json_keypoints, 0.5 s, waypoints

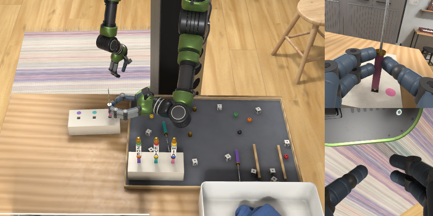R 73 -198 548, 0 -1 -100, 100 0 0, 27, tips 0 -23 145, 12 22 147, -12 22 147. L 501 202 917, 77 -63 2, -63 -77 5, 5, tips 0 11 145, 12 -11 146, -12 -11 146. Base. Camera 1254 1034 2102, -53 -43 -73, -65 76 2
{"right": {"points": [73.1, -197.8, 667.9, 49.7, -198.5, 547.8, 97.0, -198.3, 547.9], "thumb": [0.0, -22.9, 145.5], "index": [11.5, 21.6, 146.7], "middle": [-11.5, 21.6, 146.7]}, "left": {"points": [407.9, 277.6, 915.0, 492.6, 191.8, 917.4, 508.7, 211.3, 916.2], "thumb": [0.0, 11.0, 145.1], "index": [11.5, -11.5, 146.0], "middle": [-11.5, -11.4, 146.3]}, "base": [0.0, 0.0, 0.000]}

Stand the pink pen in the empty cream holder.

{"right": {"points": [73.0, -197.7, 667.8, 49.8, -198.5, 547.8, 97.0, -198.3, 547.9], "thumb": [0.0, -23.1, 145.6], "index": [11.5, 21.2, 147.1], "middle": [-11.5, 21.2, 147.1]}, "left": {"points": [407.1, 277.3, 902.2, 493.6, 193.5, 904.3, 506.3, 208.9, 903.4], "thumb": [0.0, 0.7, 140.9], "index": [11.5, -1.8, 142.1], "middle": [-11.5, -0.7, 142.2]}}
